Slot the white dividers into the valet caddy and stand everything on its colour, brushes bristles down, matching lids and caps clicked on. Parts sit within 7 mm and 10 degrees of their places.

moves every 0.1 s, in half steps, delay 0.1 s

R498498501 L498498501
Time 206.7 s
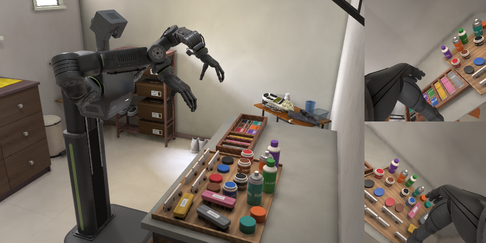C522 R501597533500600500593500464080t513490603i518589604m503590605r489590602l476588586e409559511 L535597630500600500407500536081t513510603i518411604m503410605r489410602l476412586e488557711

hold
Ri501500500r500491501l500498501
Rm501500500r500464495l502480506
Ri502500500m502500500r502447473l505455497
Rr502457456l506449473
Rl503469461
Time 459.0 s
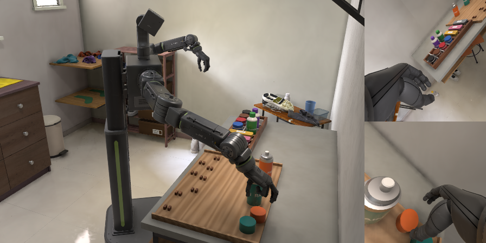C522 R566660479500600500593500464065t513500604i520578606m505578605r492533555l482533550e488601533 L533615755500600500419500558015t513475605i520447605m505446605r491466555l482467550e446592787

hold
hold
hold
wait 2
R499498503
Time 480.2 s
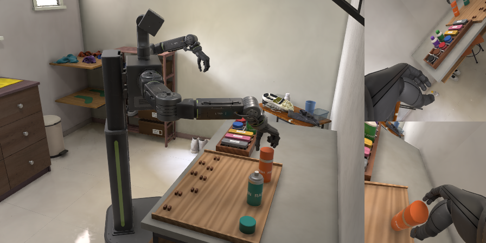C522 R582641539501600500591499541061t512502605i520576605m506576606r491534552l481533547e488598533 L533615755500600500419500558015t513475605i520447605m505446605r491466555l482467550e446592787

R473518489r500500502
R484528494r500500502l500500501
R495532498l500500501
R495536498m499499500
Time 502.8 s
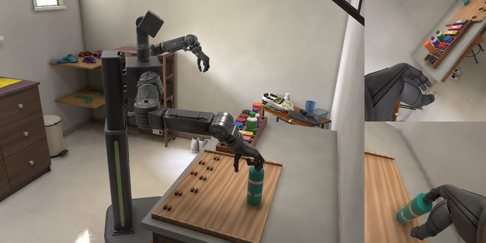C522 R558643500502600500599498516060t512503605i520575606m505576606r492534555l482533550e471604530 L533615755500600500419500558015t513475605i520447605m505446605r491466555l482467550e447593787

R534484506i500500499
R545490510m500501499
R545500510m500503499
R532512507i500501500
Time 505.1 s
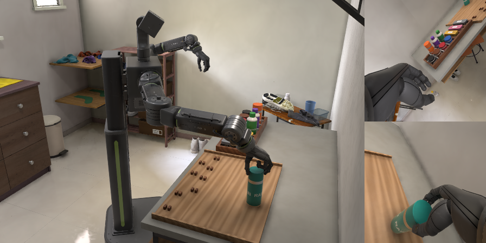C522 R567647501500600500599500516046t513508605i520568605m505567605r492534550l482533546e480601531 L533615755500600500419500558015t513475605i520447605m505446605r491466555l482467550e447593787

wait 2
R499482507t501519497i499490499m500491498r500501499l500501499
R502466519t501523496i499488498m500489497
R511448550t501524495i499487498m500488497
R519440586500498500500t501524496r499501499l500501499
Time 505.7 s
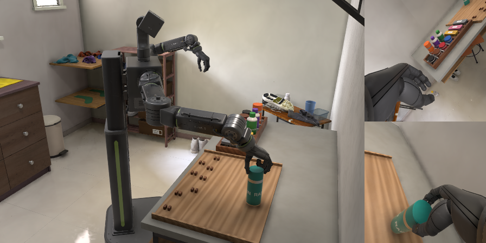C522 R567646502500600500599500516046t512509605i520568605m505567605r492534548l482534544e479601531 L533615755500600500419500558015t513475605i520447605m505446605r491466555l482467550e447593787

R524440617500496500500
R527446633500494500500
R530452638500492500500
R531458640
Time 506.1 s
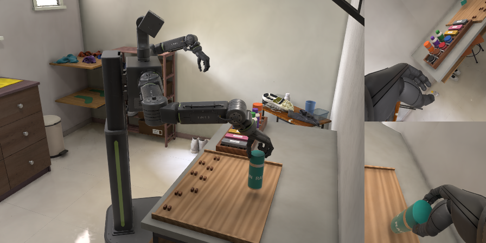C522 R571636520500600500598500518045t512509604i520567605m505567605r491535547l482535543e477601531 L533615755500600500419500558015t513475605i520447605m505446605r491466555l482467550e447593787

R532460642502494499500
R530462643502494499500
R530460643502494499500
R529460641502494499500
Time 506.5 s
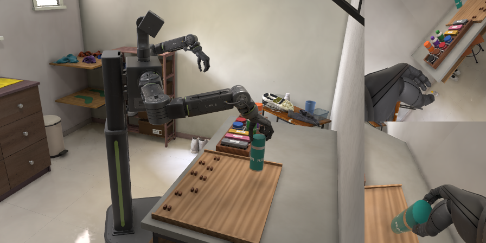C522 R577630543500600500598500521045t512509604i520567605m505567605r491535547l482535543e482599532 L533615755500600500419500558015t513475605i520447605m505446605r491466555l482467550e447593787

R529460641502494499500
R530462643502494499500e566472522 Le499500498
R530460643500494500500
R529460641499494498500t503524496r500501499
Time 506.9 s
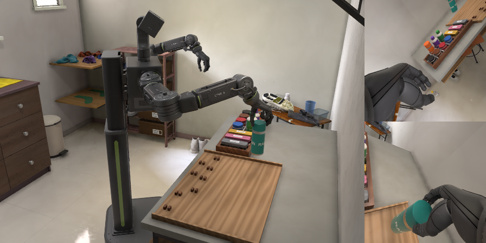C522 R581625563500600500597500524045t512509604i520567605m505567605r491535547l482535543e489597534 L533615755500600500419500558015t513475605i520447605m505446605r491466555l482467550e447593787

R529460641500494500500
R529462641502494499500
R531462640502494499500e586458555
R531462640502494499500
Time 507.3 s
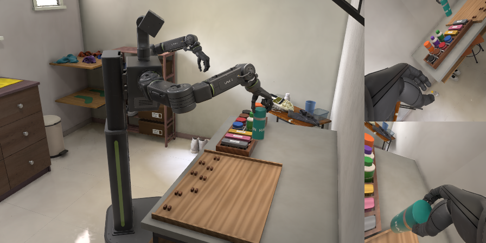C522 R586619585500600500596500527045t513509605i520567605m505567605r491536547l482535543e502591539 L533615755500600500419500558015t513475605i520447605m505446605r491466555l482467550e447593787

R531460640501494497500
R529460641499494498500
R529460641500494500500
R528460639500494500500e576458595
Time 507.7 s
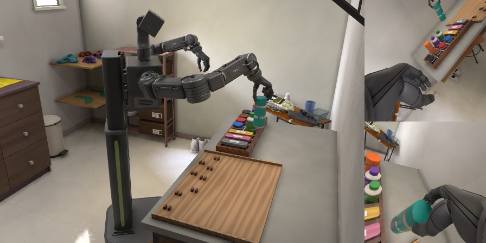C522 R592613608500600500595500530045t513509605i520567605m505567605r491536547l482535543e516584550 L533615755500600500419500558015t513475605i520447605m505446605r491466555l482467550e447593787

R528460639502494499500e569460600
R528460639e561458606
R529462641501494497500
R531462640
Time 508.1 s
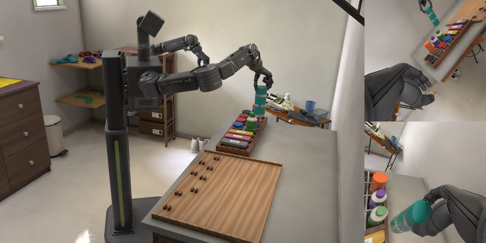C522 R597606633500600500594500533045t513509605i520567605m505567605r491536547l482535543e530576570 L533615755500600500419500558015t513475605i520447605m505446605r491466555l482467550e446593787

R531462640501494497500
R530460638502494499500
R528460639502494499500e529480646
R527462637502494499500e518482655
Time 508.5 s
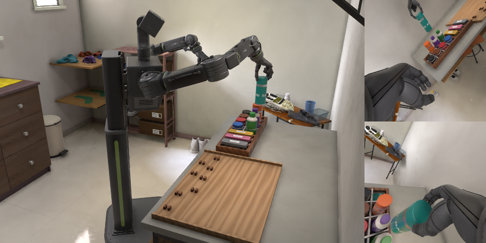C522 R603600656500600500593500536045t513509605i520567605m505567605r491536547l482535543e537573592 L533615755500600500419500558015t513475605i520447605m505446605r491466555l482467550e446593787

R530468638501494497500e508492667
R529478637501494497500e496502679
R528506626501494497500
R523540609
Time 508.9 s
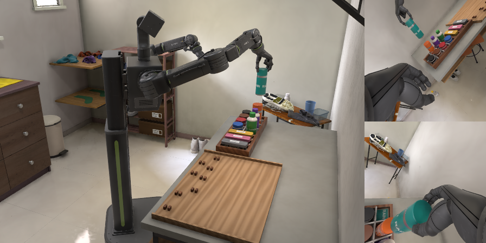C522 R607596676500600500592500539045t513509605i520567605m505567605r491536547l482535543e538571612 L533615755500600500419500558015t513475605i520447605m505446605r491466555l482467550e446594787

R516574576
R510598544
R506612517
R502618504
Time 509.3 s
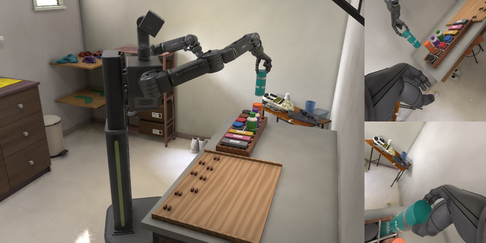C522 R611607692500600500591500541045t513509605i520567605m505567605r491536547l482535543e537580630 L533615755500600499419501558015t513475605i520447605m505446605r491466555l482467550e447593787

R499620498e519552475
R495616498e517548481
R496596497t501524496
R496572497
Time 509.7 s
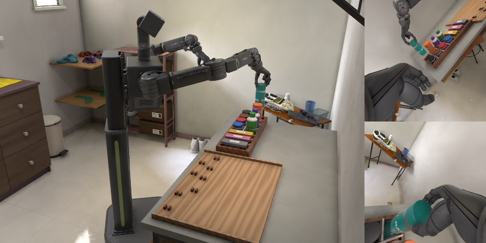C522 R611626693501600500591499541045t513509605i520567605m505567605r491536547l482535543e540587625 L533615755500600499419501558015t513475605i520447605m505446605r491466555l482467550e446594787

R497540495
R496520495
hold
hold
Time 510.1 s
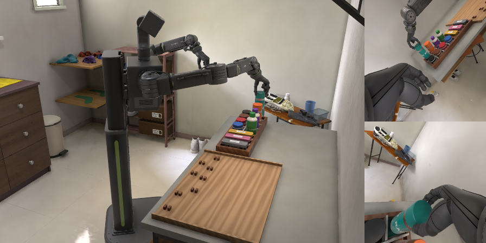C522 R611634693501600500591499541045t512509605i520567605m505567605r491536547l482535543e540590624 L533615755500600499419501558015t513475605i520447605m505446605r491466555l482467550e446594787

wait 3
R497496495
hold
hold
R497496495
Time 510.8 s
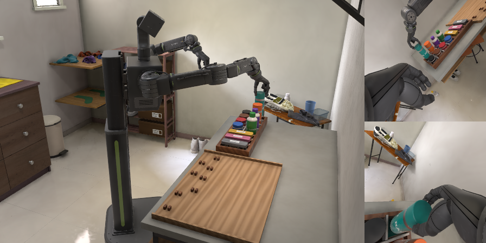C522 R611634692501600500591499541045t512509605i520567605m505567605r491536547l482535543e541590624 L533615755500600499419501558015t513475605i520447605m505446605r491466555l482467550e446593787

hold
hold
hold
R499508498500498500500
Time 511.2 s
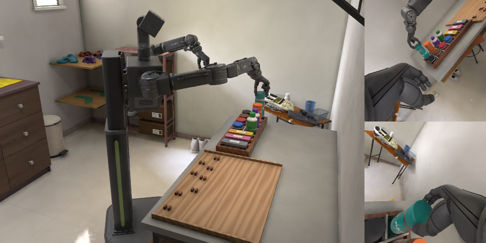C522 R611634692501600500591499541045t512509605i520567605m505567605r491536547l482535543e541590624 L533615755500600499419501558015t513475605i520447605m505446605r491466555l482467550e446593787

R499522498
R499538498
R498546496501500502500
R498546496
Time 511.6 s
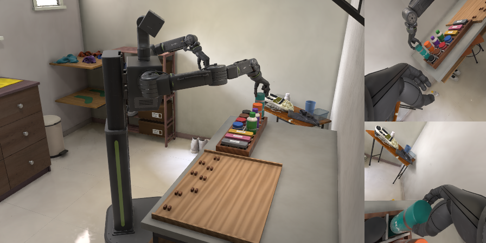C522 R611638692500600500591500541045t512509605i520567605m505567605r491536547l482535543e541593624 L533615755500600499419501558015t513475605i520447605m505446605r491466555l482467550e446593787

R498542496
R496534497500500500500
R496524497t501519497i499490499m500492498
Rt500506500i500497500m500497500
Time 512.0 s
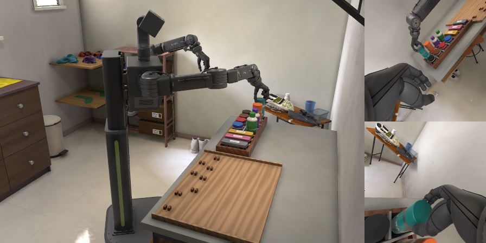C522 R611644692500600500591500541045t512509605i520567605m505567605r491536547l482535543e541596624 L533615755500600499419501558015t513475605i520447605m505446605r491466555l482467550e446593787

Rt500499500i500501500m500501500
Rt500499500i500501500m500501500
Rt500499500i500502500m500502500
R498498496t500498500i500502500m500502500
Rt500495500i500506500m500506500r500499501l500500501
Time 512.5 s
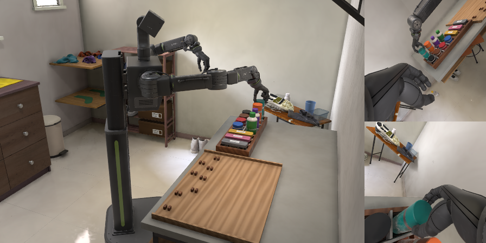C522 R611646692500600500591500541050t512506605i520570605m505569605r491536547l482535543e541597624 L533615755500600499419501558015t513475605i520447605m505446605r491466555l482467550e446593787

Rt500494500i500507500m500508500
Rt500496500m500506500r500500504l501498504
R496496497t500499500r500499503l500499503
R496484497r500499506l501499505
